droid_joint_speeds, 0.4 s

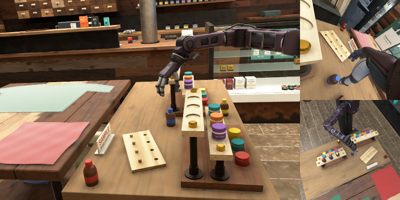R joints 99 80 -100 92 97 -53 -9, 501 -392 163, 0 0 -100, 95 32 0, 63, tips 12 1 105, 20 77 106, 5 77 105, -8 34 56, -18 33 50. Torso joints 625. Base. Camera 742 529 477, -16 -93 -34, -98 19 -7

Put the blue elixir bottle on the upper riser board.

[-0.25, -0.01, -0.29, -0.10, -0.07, 0.54, 0.07, 0.23, 0.000, 0.000, 0.000, 0.000, 0.000, 0.000, 0.000, 0.000, 0.000, 0.000, 0.000, 0.000, 0.000, 0.000, 0.000, 0.002, 0.000, 0.000, 0.000]
